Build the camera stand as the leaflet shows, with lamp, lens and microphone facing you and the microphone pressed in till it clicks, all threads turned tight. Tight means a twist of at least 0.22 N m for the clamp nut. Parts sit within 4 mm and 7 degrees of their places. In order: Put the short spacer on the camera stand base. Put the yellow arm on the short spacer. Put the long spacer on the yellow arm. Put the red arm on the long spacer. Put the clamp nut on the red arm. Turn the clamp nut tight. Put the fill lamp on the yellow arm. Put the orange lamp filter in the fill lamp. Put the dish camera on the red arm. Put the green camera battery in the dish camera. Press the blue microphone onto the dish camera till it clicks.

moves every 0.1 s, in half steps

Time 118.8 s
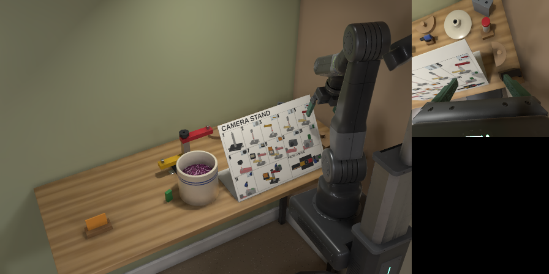C537 R601747605483595526595509529106e598631521

R581572498509488495500
R581572498508488493500
R580572499508486493500
R574570500508486496500
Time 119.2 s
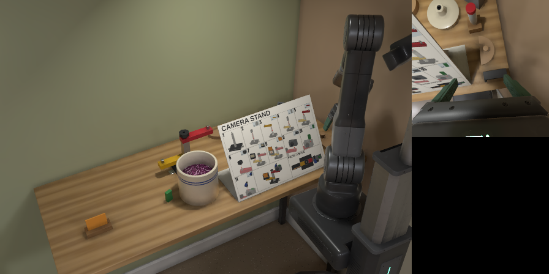C537 R618763605483594531592503539106e602632538

R566566501507488498500
R544554502505492497500
R523540503502496497500
R507522501
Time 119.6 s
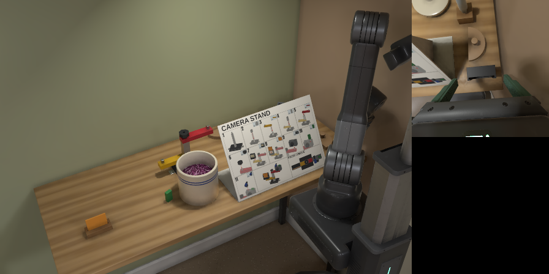C537 R628775606482593533589501545106e611637553

hold
hold
hold
hold
hold
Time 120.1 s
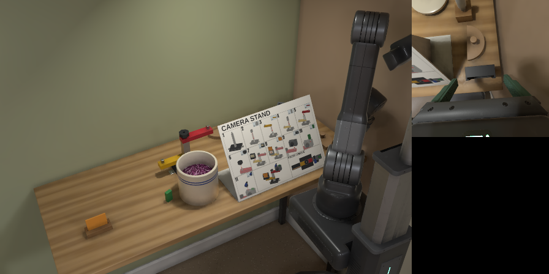C537 R629776606483593533589500545106e612637554

hold
R494500501
hold
hold
hold
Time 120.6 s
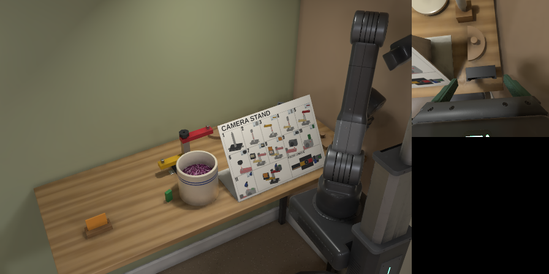C537 R628776606483593533589500545106e611637555

R494520508500498500500
R489540517
R490550523
R489548520
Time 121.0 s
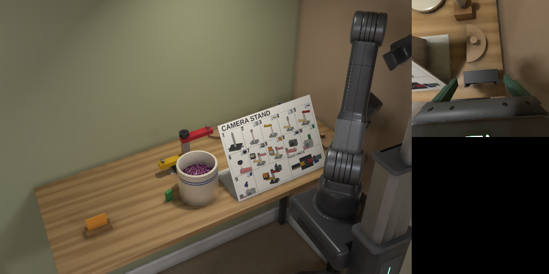C537 R626783609483593533589500546106e614641564

R492538514
R494526508501500498500
R496512502
hold
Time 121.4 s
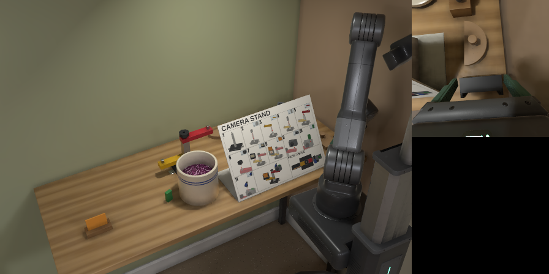C537 R625789611483593533589500546106e616645571

hold
R498500499500500500460
R498500499500500500460
R498498499500500500460
hold
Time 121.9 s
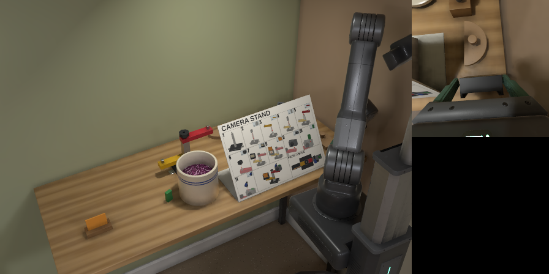C537 R625789611483593533589500546089e616645571

R498500499500500500460
R498500499500500500490
R500500500500500500490
R500500500500500500490
hold
R500500497
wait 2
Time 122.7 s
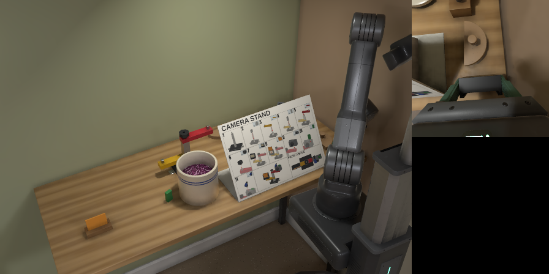C537 R625789611483593533589500546082e616645571

R498500499
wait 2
R495474506
R488448518
R475434541499498502500
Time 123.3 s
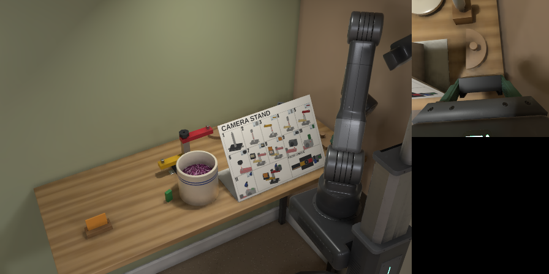C537 R624782614483593533589500546082e612642567

R465434564498498503500
R458438579498500503500
R453444582498500503500
R448448581498500503500
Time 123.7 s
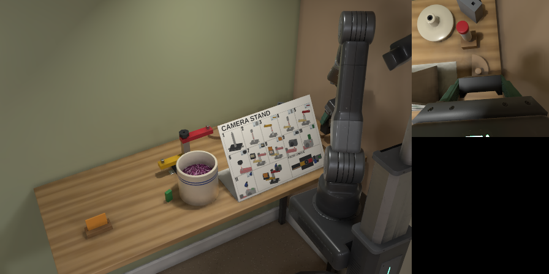C537 R614769632480593530588503546082e604640563

R448448579498500503500
R443448575
R434450567499500502500
R419454553
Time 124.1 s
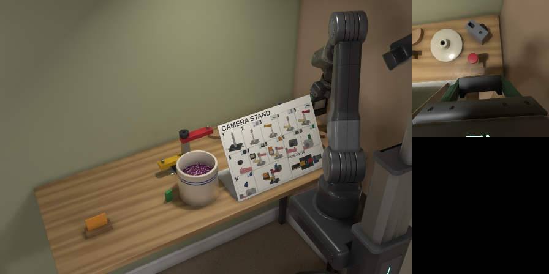C537 R603760646480594528589505546082e598640564

R409460538499500502500
R399466517500500500500
R395474501
R393480487
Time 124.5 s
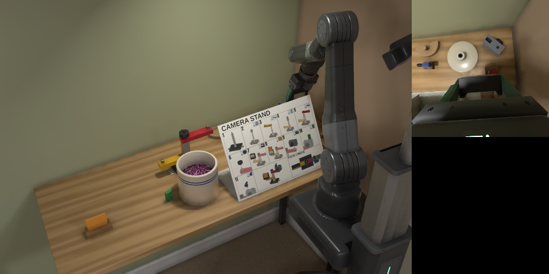C537 R579752651480594528589505546082e590639562

R394486480502500501500
R393490477503500502500
R393494477
R395496475503498502500
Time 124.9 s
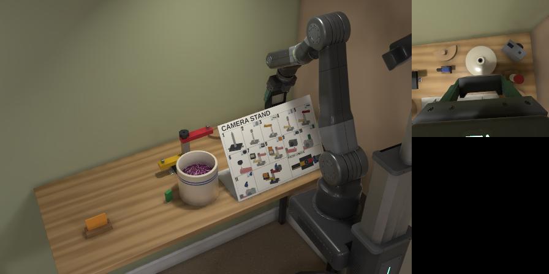C537 R555751646479593529589505546082e582639558

R395498475
R395498475
R393500477503498502500
R393502477
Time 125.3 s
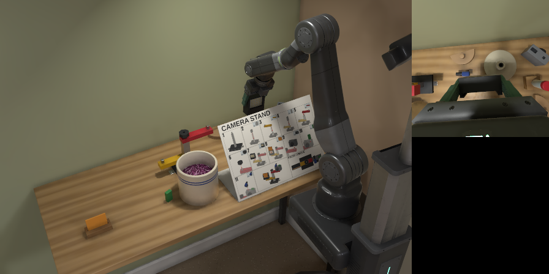C537 R532751641478593531588505547082e574640556

R395502475
R395500475500498503500
R394502472502498504500
R397504469503498502500
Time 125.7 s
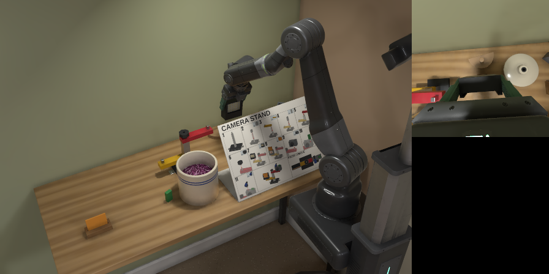C537 R508752636477592532588506548082e564642555

R398502465
R399502460500498503500
R401502457
R404502454
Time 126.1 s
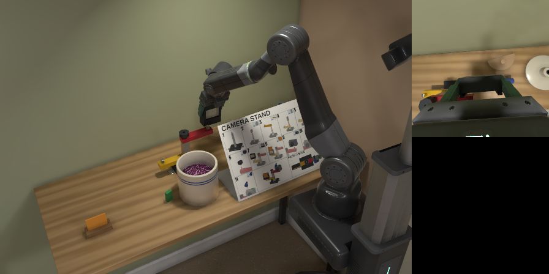C537 R486753627476592532587506548082e553646553

R405502453500498500500
R404502454
R402500456502498501500
R404498454
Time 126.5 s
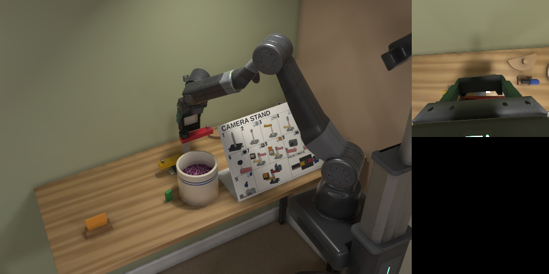C537 R467754619476592532587505549082e541652550

R405498453502498501500
R407502450503498500500
R414506442
R430514427501502498500
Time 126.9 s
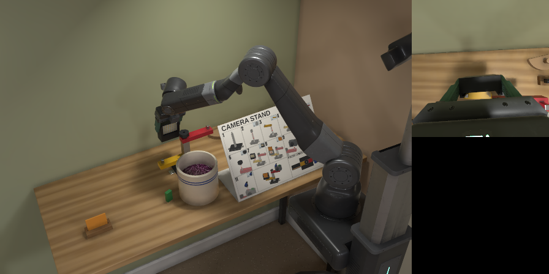C537 R446755608477591533586504550082e530659546

R451522417500504497500
R472530419499504494500
R490532429499504494500
R501532450498504496500
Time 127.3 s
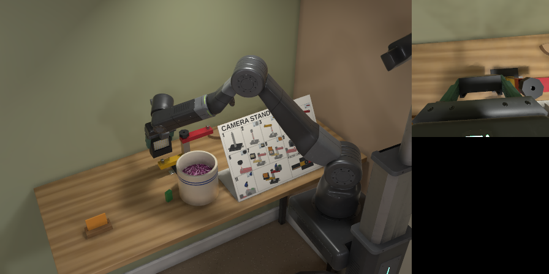C537 R438762591481592534588500547082e523663538

R505526471
R504514488498502499500
hold
R503498500500500500500
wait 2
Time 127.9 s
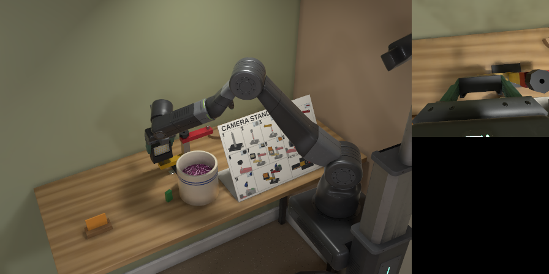C537 R439766587483593533589500546082e521664537

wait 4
R503504500
R503510502
R503512502
R503508500
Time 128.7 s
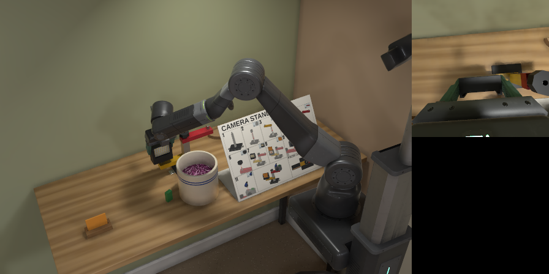C537 R439768587483593533589500546082e521665537

R504508498
R504508498
hold
hold
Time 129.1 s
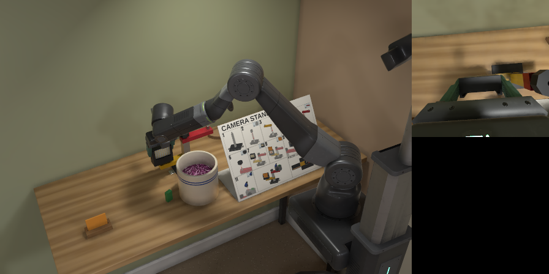C537 R439770587483593533589500546082e520666537

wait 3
R504496498
R507496498
hold
R504496498
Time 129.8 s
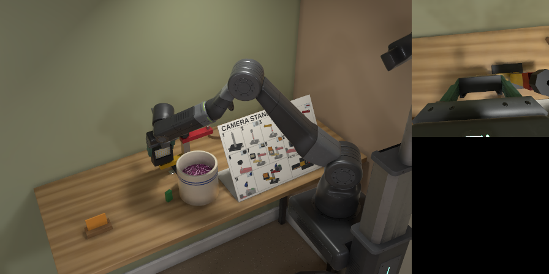C537 R439770587483593533589500546082e520665537

hold
hold
R504502498
R504508498
R504512498
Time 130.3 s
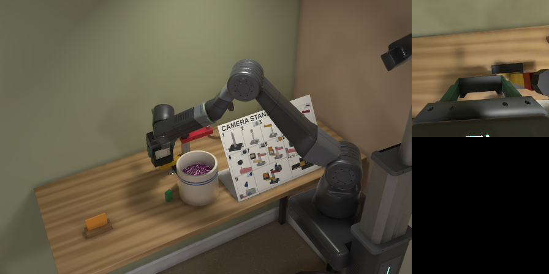C537 R439771587483593533589500546082e520666537

R504512498
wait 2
R504498498
hold
R504500498500500500515
hold
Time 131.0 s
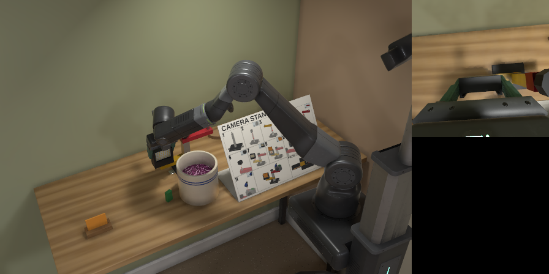C537 R439772587483593534589500546082e519666537

hold
hold
hold
hold
R506472492
